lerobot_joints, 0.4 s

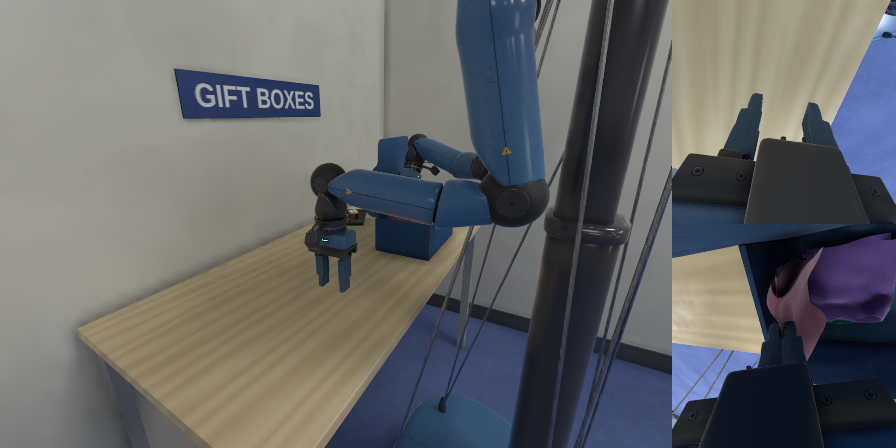R joints 30 -4 109 22 -112 -24, 374 -297 178, 5 38 -93, 3 -93 -37, 4. L joints 8 -21 118 0 -98 -97, 304 248 136, 0 0 -100, -100 -3 0, 44. Torso joints 841. Base. Camera -65 743 471, 56 -77 -31, -82 -57 -4
{"right_j1.pos": 30.1, "right_j2.pos": -4.0, "right_j3.pos": 108.7, "right_j4.pos": 22.1, "right_j5.pos": -112.1, "right_j6.pos": -24.5, "right_grip.pos": 4, "left_j1.pos": 8.3, "left_j2.pos": -20.5, "left_j3.pos": 118.4, "left_j4.pos": 0.1, "left_j5.pos": -98.0, "left_j6.pos": -96.5, "left_grip.pos": 47, "t1.pos": 841.1, "forward.pos": 0.0, "left.pos": 0.0, "turn_left.pos": 0.0}

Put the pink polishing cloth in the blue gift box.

{"right_j1.pos": 31.7, "right_j2.pos": -2.4, "right_j3.pos": 102.1, "right_j4.pos": 29.7, "right_j5.pos": -113.3, "right_j6.pos": -24.4, "right_grip.pos": 6, "left_j1.pos": 8.3, "left_j2.pos": -20.5, "left_j3.pos": 118.4, "left_j4.pos": 0.0, "left_j5.pos": -98.1, "left_j6.pos": -96.5, "left_grip.pos": 47, "t1.pos": 841.1, "forward.pos": 0.1, "left.pos": 0.1, "turn_left.pos": 0.0}
